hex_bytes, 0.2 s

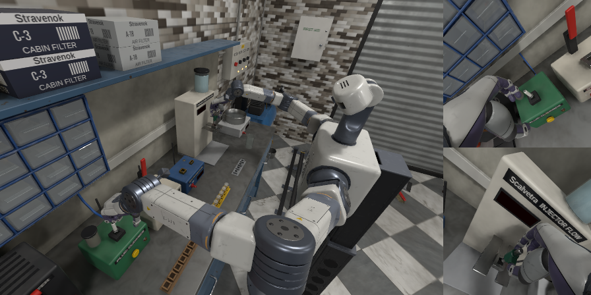R 3 554 1136, -4 100 2, -91 -5 41, 14, tips 15 27 124, 15 68 125, 6 45 63, -10 43 56, -22 42 51. L -257 560 385, -4 100 2, 91 5 -41, 51, tips 15 -14 125, 24 -80 125, 6 -80 125, -10 -40 66, -22 -39 60. Camera 848, 4 57 82, 100 -7 0

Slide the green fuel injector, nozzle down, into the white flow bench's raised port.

8007FF839800800800FFB800800800800800800800800800800800800800800800800800800800800800787800800800800800800800800800800800800800800800
